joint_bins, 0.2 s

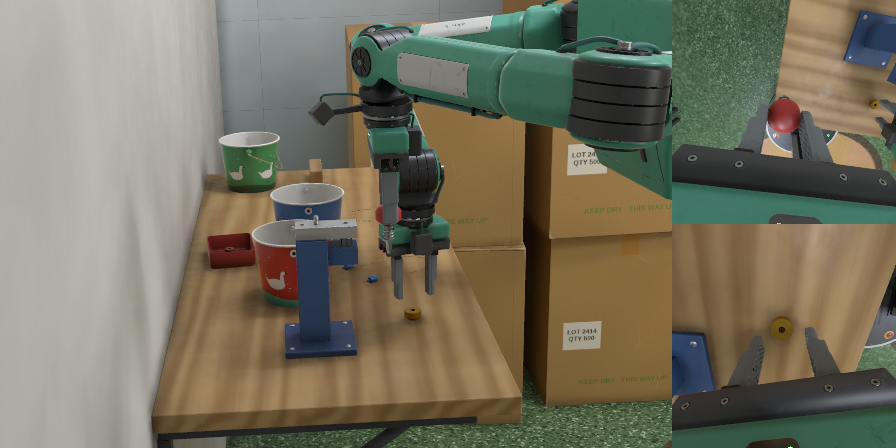R joints 83 37 -113 119 -110 70 -8, 442 -136 54, 0 -1 -100, -100 -7 0, 46. L joints 99 37 -93 105 -83 90 -123, 562 142 292, -1 0 -100, -18 -98 0, 34. Torso joints 691. Base. Camera 942 1497 734, -21 -93 -31, -97 23 -3

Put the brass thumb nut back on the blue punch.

125 127 127 125 125 126 127 107 128 128 128 128 128 128 128 57 128 128 128 128
